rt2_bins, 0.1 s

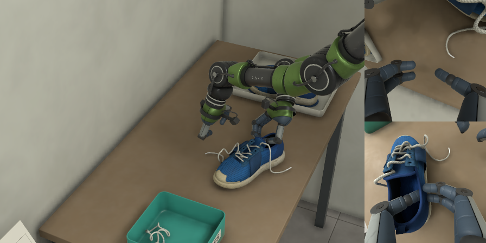R 484 14 53, 36 55 -75, 83 -56 -2, 1, tips 0 -11 128, 12 4 130, -12 9 132. L 624 36 79, 14 -43 -89, 21 89 -40, 34, tips 0 26 130, 12 -25 131, -12 -25 131. Base. Camera 23 1438 1213, 37 -72 -59, -89 -45 -1

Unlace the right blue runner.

0 128 128 128 128 128 128 255 128 128 128 128 128 128 128 128 128 118 133 137 128 134 119 185 128 128 128 128 128 128 128 128 128 128 128 128
